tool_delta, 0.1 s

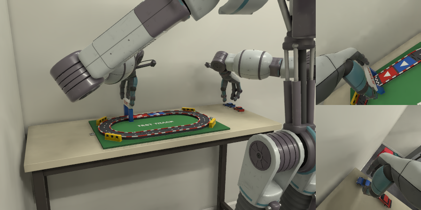R 400 375 1605, -4 100 8, 85 -1 53, 45, tips 21 26 153, 30 91 155, 6 91 155. L -142 314 1351, -5 100 2, 34 3 -94, 104, tips 21 3 154, 31 -116 156, 5 -127 154. Base. Camera 418, 0 25 97, 100 1 0

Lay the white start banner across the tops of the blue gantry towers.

R500500500500500500501t500500500i500499500 L497511480499496499511t500506500i499489499m500498500 B500500500
